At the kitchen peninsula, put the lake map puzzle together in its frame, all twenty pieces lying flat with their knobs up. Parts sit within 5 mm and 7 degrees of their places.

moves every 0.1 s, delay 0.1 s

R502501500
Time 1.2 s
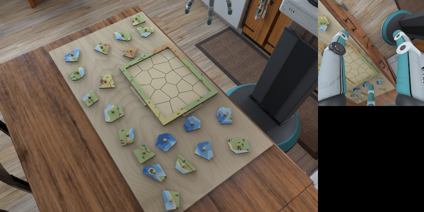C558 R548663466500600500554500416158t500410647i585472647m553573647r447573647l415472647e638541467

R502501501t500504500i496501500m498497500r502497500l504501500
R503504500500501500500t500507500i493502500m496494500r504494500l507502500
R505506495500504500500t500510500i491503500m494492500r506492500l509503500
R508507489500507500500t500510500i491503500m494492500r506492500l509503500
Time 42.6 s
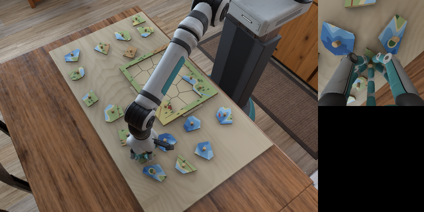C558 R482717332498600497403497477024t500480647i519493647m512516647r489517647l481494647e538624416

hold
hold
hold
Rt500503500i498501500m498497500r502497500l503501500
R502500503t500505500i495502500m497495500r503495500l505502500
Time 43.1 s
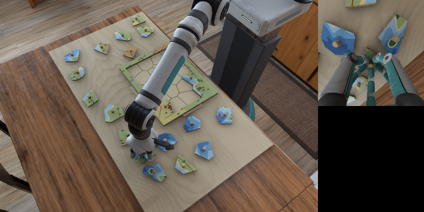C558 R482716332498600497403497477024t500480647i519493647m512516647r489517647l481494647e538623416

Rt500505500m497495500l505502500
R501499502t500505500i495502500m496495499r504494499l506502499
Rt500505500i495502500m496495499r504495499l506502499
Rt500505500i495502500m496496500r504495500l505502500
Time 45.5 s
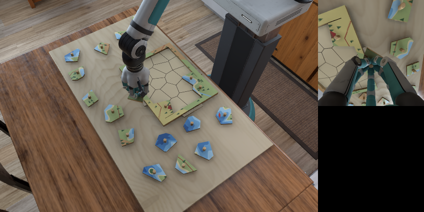C558 R475702392497600499423498564007t500488647i511496647m507509647r493509647l489497646e535573442

R492502560501527499500
R493504560500527500500
R493507556500524500500
R494510549501521500500
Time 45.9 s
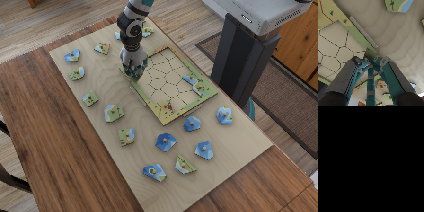C558 R471704418498600500455499589007t500488647i511496647m507509647r493509647l489497646e532566453

R496512536501516500500
R498513522500509500500
R499512511500504500500
R500509505
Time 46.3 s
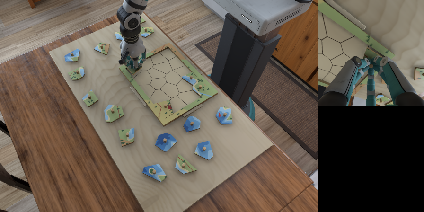C558 R470710432498600501474499597007t500488647i511496647m507509647r493509647l489497646e527568460

R501505501
R501502500501500501500
hold
R500500501500500500500
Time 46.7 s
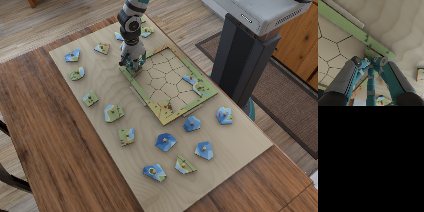C558 R470712432498600502474498597007t500488647i511496647m507509647r493509647l489497646e527569459

hold
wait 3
R501499501
R501499500
hold
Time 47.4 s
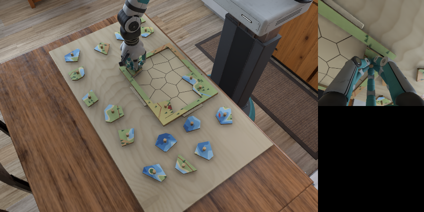C558 R470712432498600502474498597007t500488647i511496647m507509647r493509647l489497646e527569459

hold
hold
R500500501499501500500
R500501501499502500500
R501501501500502500500
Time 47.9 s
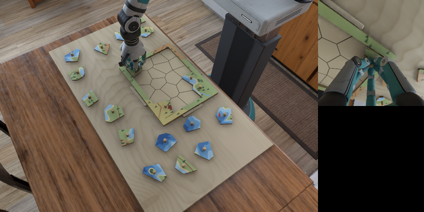C558 R469712432498600501475499597007t500488647i511496647m507509647r493509647l489497646e526569459

R501502501
R501503501
R500504501
R499504501
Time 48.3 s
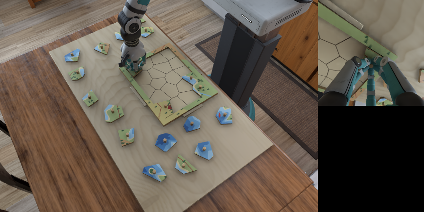C558 R470714432498600501476498597007t500488647i511496647m507509647r493509647l489497646e526570459

R498503502
R498501502
R500500501
hold
